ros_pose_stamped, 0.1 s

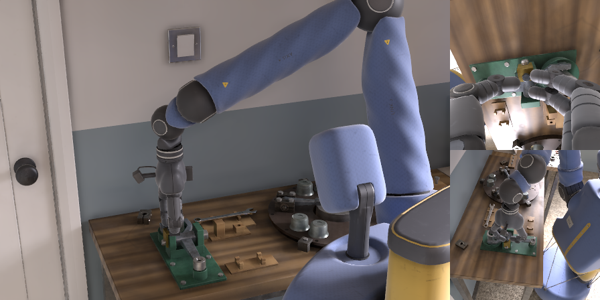R 544 30 80, 0 0 -100, 81 -58 0, 13, tips 0 -19 159, 15 17 160, -15 17 160. Camera -588 951 877, 67 -64 -38, -70 -72 -1
pose: {position: {x: 0.5439, y: 0.0299, z: 0.0800}, orientation: {x: 0.889, y: 0.458, z: -0.001, w: 0.001}}
gripper: {position: 0.0135}
thumb: {thumb_x: 0.0000, thumb_y: -0.0190, thumb_z: 0.1589}
index: {index_x: 0.0152, index_y: 0.0171, index_z: 0.1602}
middle: {middle_x: -0.0152, middle_y: 0.0168, middle_z: 0.1598}

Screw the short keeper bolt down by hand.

pose: {position: {x: 0.5461, y: 0.0283, z: 0.0798}, orientation: {x: 0.793, y: 0.609, z: -0.001, w: 0.001}}
gripper: {position: 0.0128}
thumb: {thumb_x: 0.0000, thumb_y: -0.0183, thumb_z: 0.1588}
index: {index_x: 0.0152, index_y: 0.0168, index_z: 0.1601}
middle: {middle_x: -0.0152, middle_y: 0.0168, middle_z: 0.1596}
